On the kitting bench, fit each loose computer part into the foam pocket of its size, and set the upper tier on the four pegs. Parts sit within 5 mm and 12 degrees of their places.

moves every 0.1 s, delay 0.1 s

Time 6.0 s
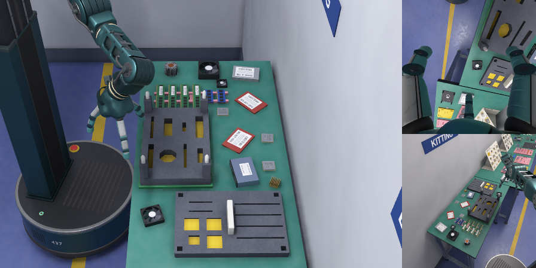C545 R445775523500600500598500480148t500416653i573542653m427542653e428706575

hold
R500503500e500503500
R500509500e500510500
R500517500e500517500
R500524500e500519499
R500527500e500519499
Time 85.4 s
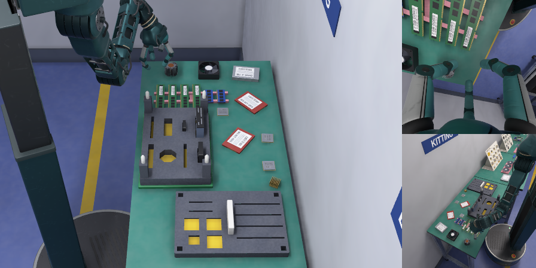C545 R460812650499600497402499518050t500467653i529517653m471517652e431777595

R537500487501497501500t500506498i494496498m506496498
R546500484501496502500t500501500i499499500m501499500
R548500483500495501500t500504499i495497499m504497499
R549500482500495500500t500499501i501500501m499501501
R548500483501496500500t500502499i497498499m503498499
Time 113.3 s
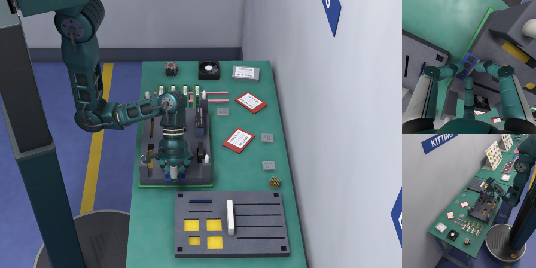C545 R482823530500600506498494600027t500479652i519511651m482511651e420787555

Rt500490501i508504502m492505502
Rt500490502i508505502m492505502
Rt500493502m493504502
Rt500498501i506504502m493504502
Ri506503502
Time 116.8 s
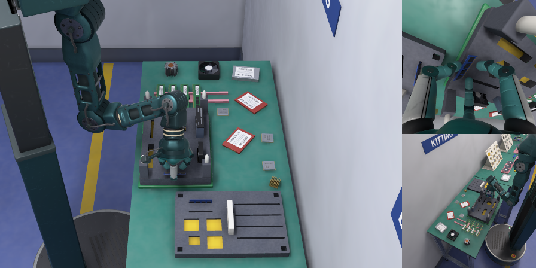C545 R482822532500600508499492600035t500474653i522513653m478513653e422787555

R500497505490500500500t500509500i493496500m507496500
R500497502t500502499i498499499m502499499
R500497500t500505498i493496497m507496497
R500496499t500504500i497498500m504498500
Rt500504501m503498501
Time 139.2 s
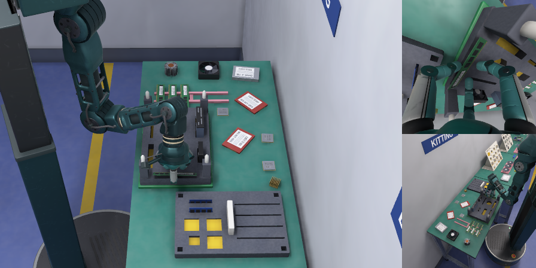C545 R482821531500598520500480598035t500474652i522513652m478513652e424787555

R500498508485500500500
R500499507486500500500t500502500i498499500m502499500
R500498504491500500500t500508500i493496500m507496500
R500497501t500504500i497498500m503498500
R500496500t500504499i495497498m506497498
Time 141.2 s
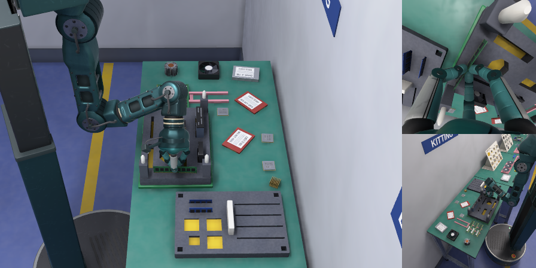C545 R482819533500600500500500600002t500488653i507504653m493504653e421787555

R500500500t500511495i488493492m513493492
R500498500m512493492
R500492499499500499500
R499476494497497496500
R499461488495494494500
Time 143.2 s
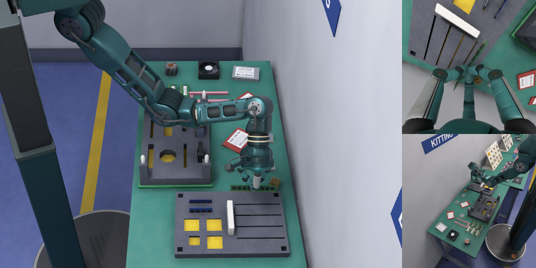C545 R541811507499600500498500600000t500490652i506504652m494503652e478766541

R507528506
R502516503
hold
hold
hold
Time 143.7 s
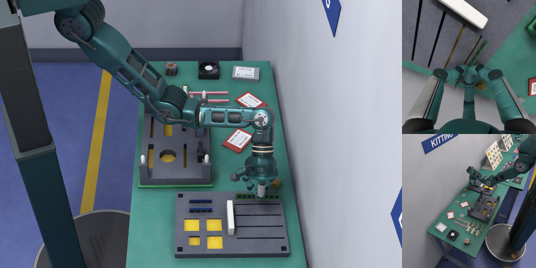C545 R544820509500600500498500600000t500490652i506504652m494503652e479765542

R500500501500499500500
R500500500503498500500
R499501499505497499500
R499502497
R499504497
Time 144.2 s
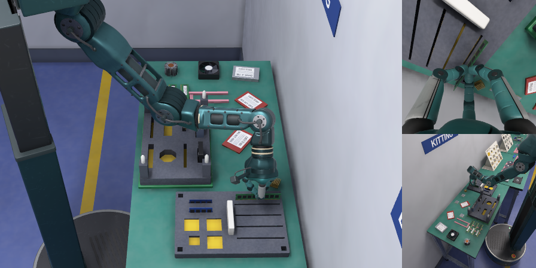C545 R544821509501600504495496600000t500490652i506504652m494503652e479765540

R500505498
R500505498
R500504499
R500505499
R500505500
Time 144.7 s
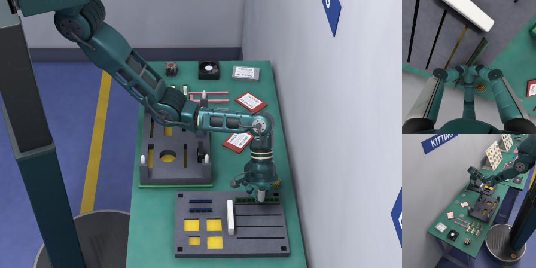C545 R544823508501600505495496600000t500490652i506504652m494503652e479765540

R500505500
R500505501
R500505501
R500504501
R500504500
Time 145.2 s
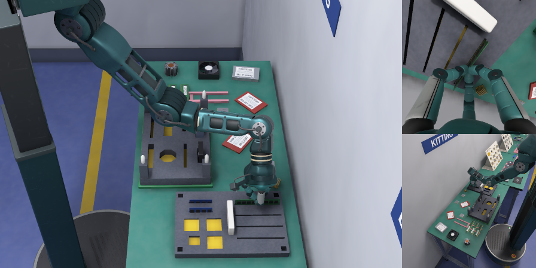C545 R544826508501600504495496600000t500490652i506504652m494503652e479765540

R500503500501500500500
hold
R500501499
hold
R500502499
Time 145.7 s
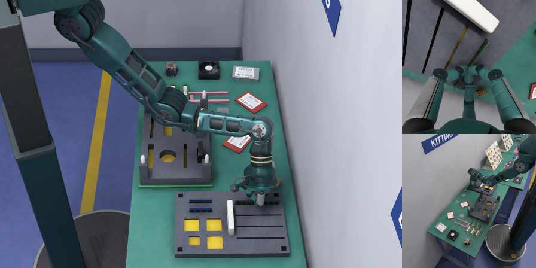C545 R544827508501600505495495600000t500490652i506504652m494503652e479765540

R500502499
R500503499
R500502500
R500502501
R500502501
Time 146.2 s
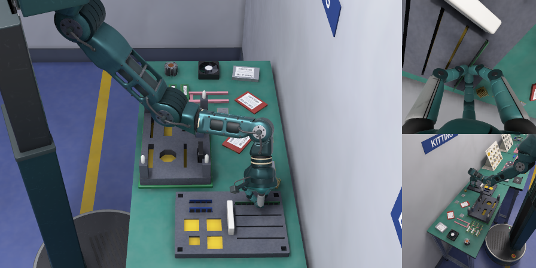C545 R544828508501600505495495600000t500490652i506504651m494503652e479765540

hold
hold
Rt500505497i494496496m507496496
Rt500501500i499500500m501500500
Rt500499500i501500500m499500500
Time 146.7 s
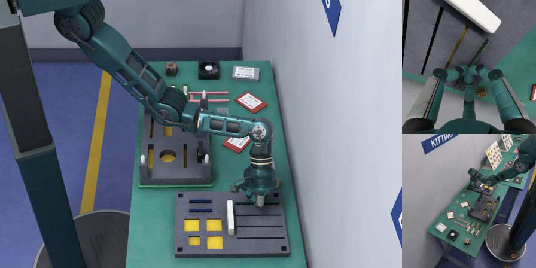C545 R544828508501600505495495600000t500489652i506504652m494503652e479765540

Rt500499500i501501500m499501500
Rt500498499i502501499m498501499
Rt500497500i502501500m498501500
Rt500492500i507504500m490505500
Rt500491500i508505501m490506500
Rt500490500m493504500
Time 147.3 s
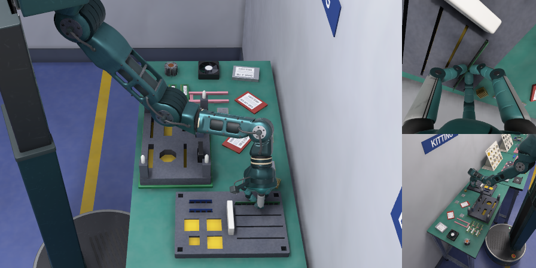C545 R544828508501600505495495600012t500484652i511507652m488507652e479765540

hold
R500499500t500495500
R500496500t500497501
R499485502500498500500t500494500i507504500m493504500
R498465505499493500500t500494500i510506500m490506500
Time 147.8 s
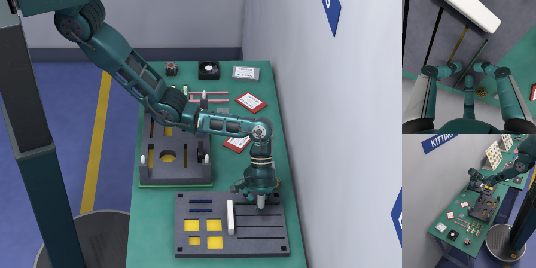C545 R544827508501600505495495600026t500475652i517510652m483510652e479765540

R495452511499489500500
R491451520500487501500t500498500i505503500
R487458530500485501500
R483466538500484501500
R479475544500485501500
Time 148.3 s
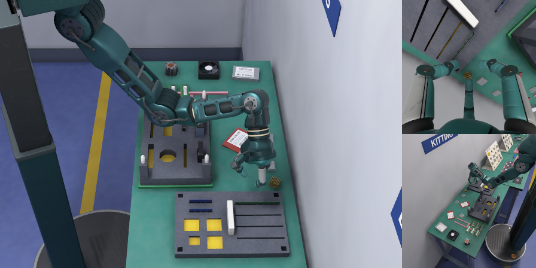C545 R539804518500600504473496596044t500469652i526515652m474515652e473770546

R478483548500485501500
R477489550500484501500
R476493550500484501500
R476497550500485501500
R476499551501485501500
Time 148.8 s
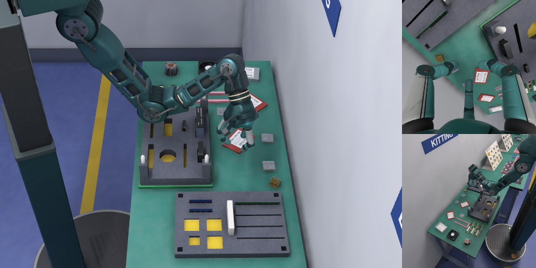C545 R527796543499600502447498585045t500469652i526515652m474515652e463777557

R476500552501485501500
R476500551501485501500
R477501551500484501500
R477501550500484500500
R476500550500484499500
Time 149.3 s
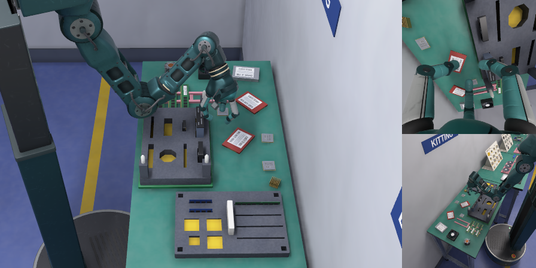C545 R514796571498600501425497566045t500469652i526515652m474515652e453781566

R476500550501484498500
R476501550501484498500
R476502550501485500500
R477503550501485501500
R478506550501486503500
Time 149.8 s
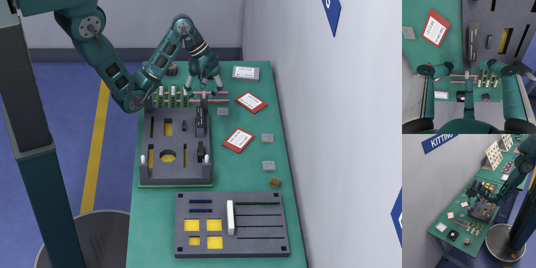C545 R501797598500600501409500541045t500469652i526515652m474515652e446782574

R478511549501486504500
R478517547500486504500
R480524543500486503500
R482533538501485502500
R486539529501486501500
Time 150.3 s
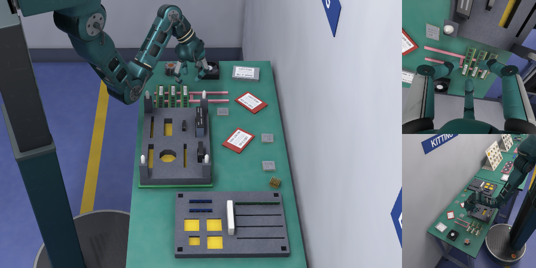C545 R489806623494600499401494515045t500469652i526515652m474515652e441781580

R491542519502487500500
R496539509502490500500
R499531503501494500500
R500520501501497500500
hold
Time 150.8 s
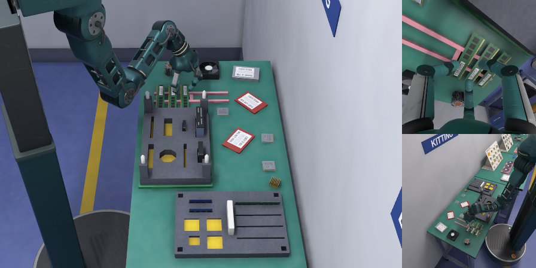C545 R485825630493600499400493497045t500469652i526515652m474515652e437783577

hold
R500500499
hold
R500504499
R501513499500501500500
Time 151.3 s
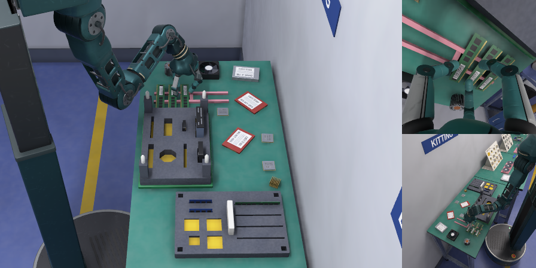C545 R485826630494600500400494496045t500469652i526515652m474515652e437783576

R502518499
R501513499
R500505500
R500502500500500499500
Rm500500501
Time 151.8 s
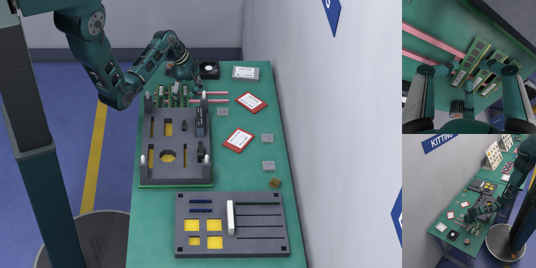C545 R486832630494600500400494497045t500469652i526515652m474515652e436784575

hold
Rt500504500i496498500m503498500
Rm504498500
Rt500504500
Rt500504500i496497500m504498500
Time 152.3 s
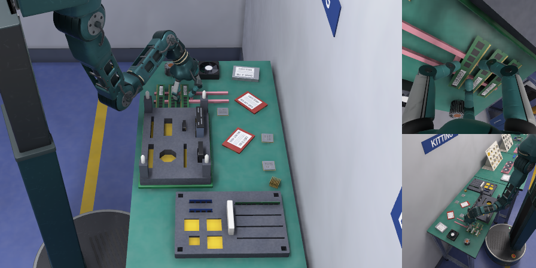C545 R486832630494600500400494497041t500473652i526515653m475514652e436784575

Rt500504500m504498500
Ri495497500m504498500
Rm505497500
Rt500502499i495497498m504497498
Rt500503499i493496497m506496497
Rt500505499i493496497m507496497
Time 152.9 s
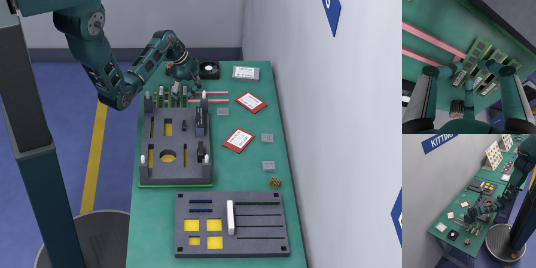C545 R486832630494600500400494497034t500477652i523514652m478513652e436784575

Rt500504499
R500501500
R500500500
R501499500
R501496500
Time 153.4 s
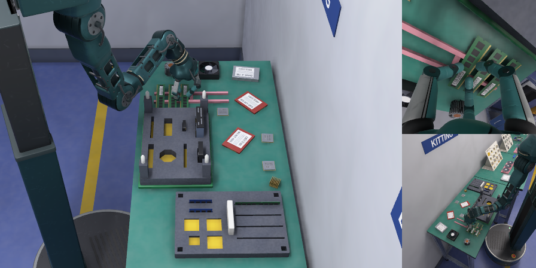C545 R486831630494600500400494497028t500479651i520512651m481511651e436784575

R500492500
R500488500
R500485500
R500486500
R500492500
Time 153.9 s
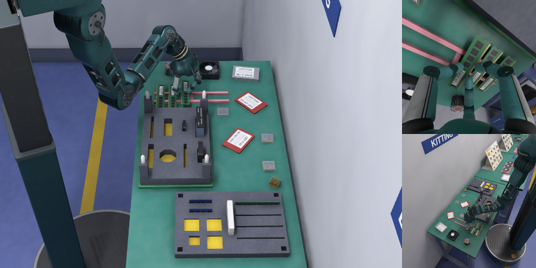C545 R486825630495600500400495497027t500478652i519511651m481511651e437783576

hold
hold
R500481497500506500500
R500463491500512500500
R499460481500516500500
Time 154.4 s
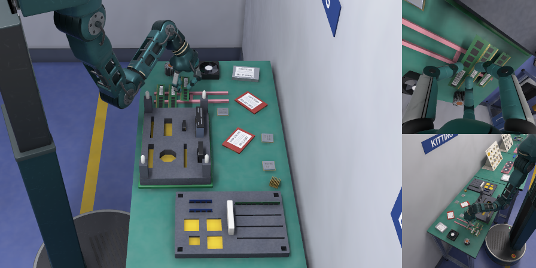C545 R486817629495600500400495506027t500478652i519511651m481511651e438783578

R498467470500518500500
R498476460500519499500
R498485453500518497500
R497492449501518495500
R497496447502518494500
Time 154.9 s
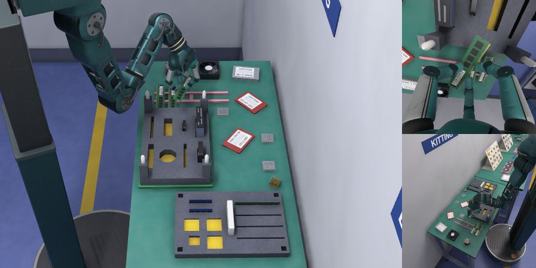C545 R485805607500600504408499538027t500478652i519511651m481511651e435785569

R497499447501518494500
R497500448500518495500
R497501449500519497500
R498501449500519498500
R498500451500519499500
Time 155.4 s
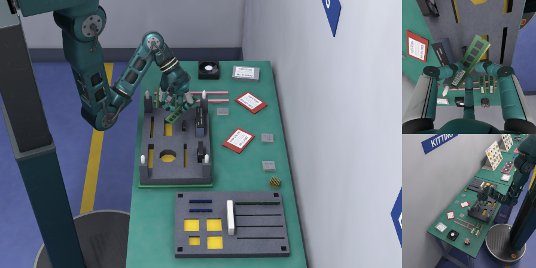C545 R484805579509599505426504567027t500478652i519511651m481511651e424787555

R498500453499519499500
R498501454499519500500
R498501454499519501500
R499500455500519502500
R499500455500519502500
